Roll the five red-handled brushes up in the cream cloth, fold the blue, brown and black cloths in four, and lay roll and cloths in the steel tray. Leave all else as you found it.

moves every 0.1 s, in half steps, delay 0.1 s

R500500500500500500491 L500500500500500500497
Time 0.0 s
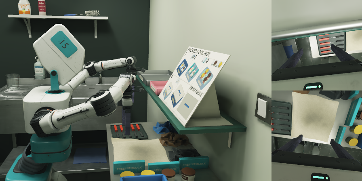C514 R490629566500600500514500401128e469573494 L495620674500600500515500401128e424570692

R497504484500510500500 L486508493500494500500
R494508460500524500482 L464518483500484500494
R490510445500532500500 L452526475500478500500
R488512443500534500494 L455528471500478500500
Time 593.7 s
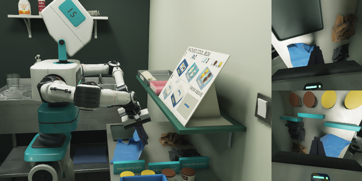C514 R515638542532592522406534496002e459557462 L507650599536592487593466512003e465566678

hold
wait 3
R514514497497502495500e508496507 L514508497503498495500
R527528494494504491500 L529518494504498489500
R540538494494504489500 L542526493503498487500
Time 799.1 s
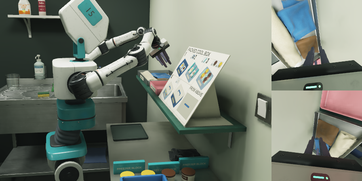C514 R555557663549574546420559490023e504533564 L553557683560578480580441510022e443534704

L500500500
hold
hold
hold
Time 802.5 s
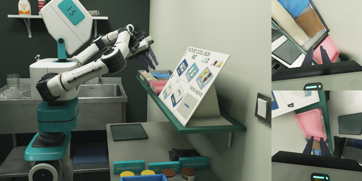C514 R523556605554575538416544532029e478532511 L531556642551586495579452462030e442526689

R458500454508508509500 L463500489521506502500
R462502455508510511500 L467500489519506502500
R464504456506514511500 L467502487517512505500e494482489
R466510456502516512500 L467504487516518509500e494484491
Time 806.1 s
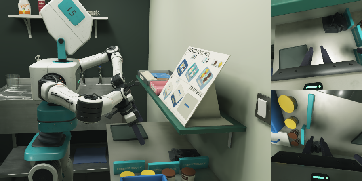C514 R511636540543590508481500598032e460568463 L511629595548587507513500401034e467540660

R550532496502504489500 L554558483501500494500
R553530499502504491500 L558558486501500494497
R555528499502504491500e513510516 L561556487498500492500
R553526499502504489500 L563552487498502492500
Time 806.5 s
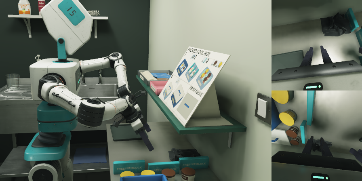C514 R523643539549587508483500599032e462572464 L523641591552585507513501401034e471550653

R549522498502504489500 L559546490501502494500
R545520499502502489500 L551540489501500494500
R537516500502504489500 L541532491500500492500
R527512501500504492500 L531524493
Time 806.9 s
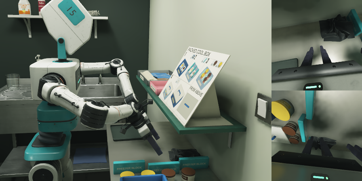C514 R533648539556583508486500599032e464575467 L535651589556582507513500401031e473559646

R513506501 L518514498499500496500
R504502499
hold
hold
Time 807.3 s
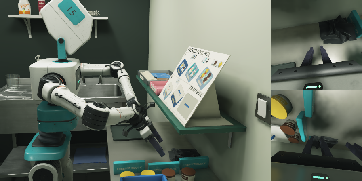C514 R536649539558581507487500599032e465577468 L538654589558581507513500401031e474562644

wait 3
L502500500
hold
L500500500
hold
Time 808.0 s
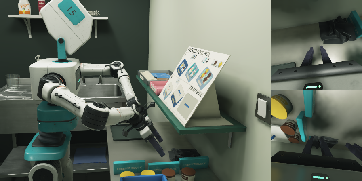C514 R536649539558581507487500599032e465577468 L538654589558581507513500401031e474562644

hold
R492490489500500502500 L509502494
R481482477501500504500 L518504486
R473474471499500506500 L522504479
R470470465500500508500 L526504478500500502500
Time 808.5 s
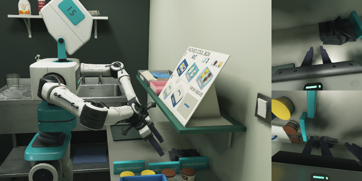C514 R534647537557582507487500599032e463576466 L540654587558581507513500401031e474563642

R468470464500500508500 L528506476
R470472465499500506500 L530508475
R475476470499500506500 L528508476
R483482475497500507500 L524510479
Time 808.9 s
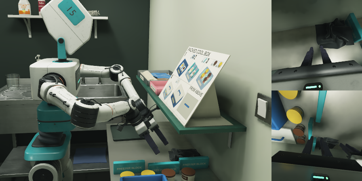C514 R527641529553585507487500599032e456571459 L546656582557582508513500401031e474567635

R488490482 L522514479
R494494489500500502500 L521518481
R496496493 L518520486500500500500
R497498495 L512522489
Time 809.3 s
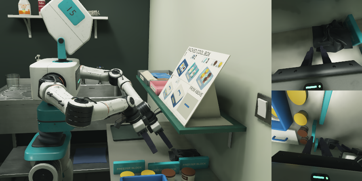C514 R524638525550586506487500599032e453570456 L551659578557582507513500401031e472572628

L507520492
R500500500 L504516499
L502514502
L502514500
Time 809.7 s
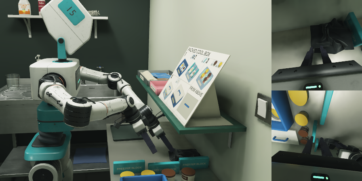C514 R524638524550586507487500599032e452569456 L553663576557582508513500401031e471577624

L502512500
L500508500
hold
hold
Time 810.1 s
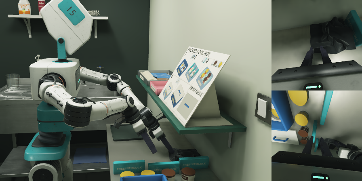C514 R524638524550586506487500599032e452569456 L554665576557582507513500401031e471578623

L498502500500500500496
L494502499500500502493
L492502500
L492502500500500500490
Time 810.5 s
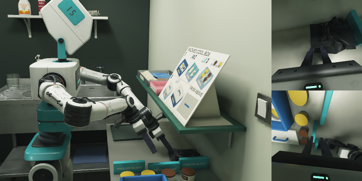C514 R524638524550586506487500599032e452569456 L553665576557582507513500401031e471578623

L494502501
L494502499
hold
hold
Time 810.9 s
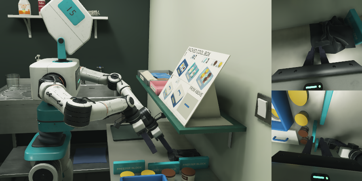C514 R524638524550586507487500599032e452569456 L552665576557582507513500401021e471578624

hold
L498502500500500502496
hold
hold
hold
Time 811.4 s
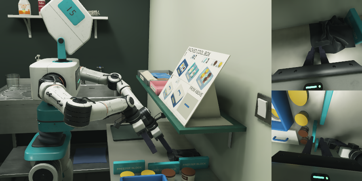C514 R524638524550586507487500599032e452569456 L551665576557582508513500401021e471577624

hold
hold
L498502500500500500496
hold
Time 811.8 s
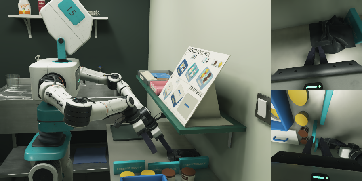C514 R524638524550586507487500599032e452569456 L551665576557582508513500401013e471577624

L498502500
hold
L500502500500500500497
L500502500
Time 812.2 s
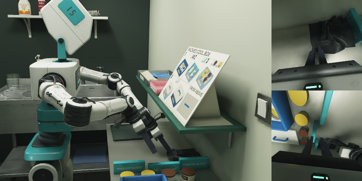C514 R524638524550586507487500599032e452569456 L551665576557582507513500401010e471577625

L498502500
hold
L500502500
L500502500500500500497
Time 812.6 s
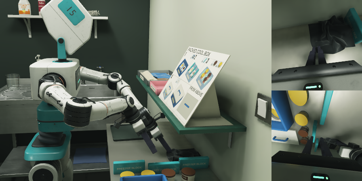C514 R524638524550586506487500599032e452569456 L551665576557582507513500401010e471577625

L500502500500500500506
L498502500
L498502500500500500497
hold
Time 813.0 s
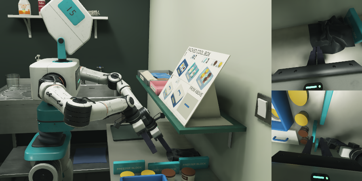C514 R524638524550586506487500599032e452569456 L550665576557582507513500401006e471577625

L500502500500500502497
hold
L500502500500500500505
hold
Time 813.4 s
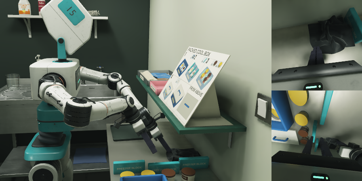C514 R524638524550586506487500599032e452569456 L550665576557582507512500401002e471577625

L498502500500500500495
hold
hold
hold
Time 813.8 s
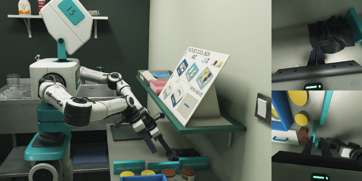C514 R524638524550586507487500599032e452569456 L550665576557582507512500401004e471577625

hold
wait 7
L498498502
L497492505
L495486507
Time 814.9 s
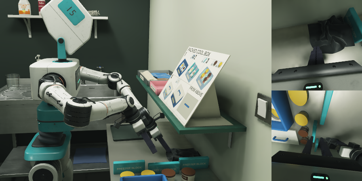C514 R524638524550586507487500599032e452569456 L550665576557582507512500401002e471577625

L495482507
L493484506
L493486506
L490490512e505494522
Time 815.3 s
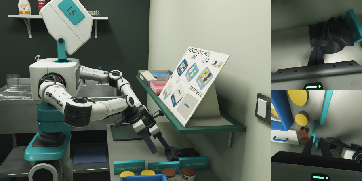C514 R524638524550586507487500599032e452569456 L548661578557582507512500401002e473573629

L485494517
L480496523
L479494525
L477496527
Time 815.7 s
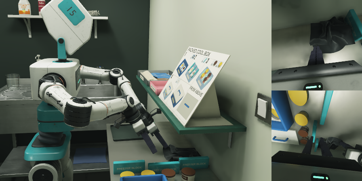C514 R524638524550586507487500599032e452570456 L545660582557582507512500401002e473570636

L479498529
L483498524
L485498517
L492500510
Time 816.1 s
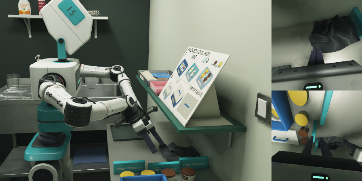C514 R524638524550586507487500599032e452570456 L540659587557582507512500401002e474568642

hold
L500500500
hold
Re505492503
R504504507 L495500505
